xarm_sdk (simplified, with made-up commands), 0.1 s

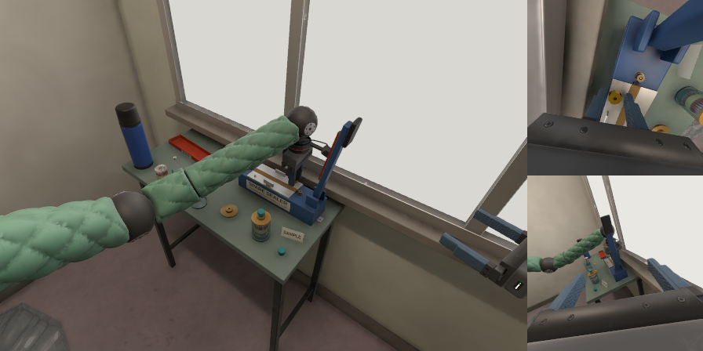R 655 -392 991, 59 80 -7, 80 -59 -5, 110. L 893 -9 797, 0 0 -100, -97 24 0, 33. Camera 198 -157 1408, 71 26 -65, 36 -93 1
right.set_servo_cartesian([654.9, -391.7, 991.2, -143.7, -84.9, 17.2])
right.set_gripper_position(850)
left.set_servo_cartesian([892.8, -9.0, 797.1, -179.9, 0.1, -103.8])
left.set_gripper_position(254)

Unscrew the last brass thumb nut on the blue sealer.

right.set_servo_cartesian([654.7, -391.7, 991.4, -144.5, -84.9, 18.1])
left.set_servo_cartesian([893.1, -8.3, 796.8, -179.9, -0.2, -131.7])
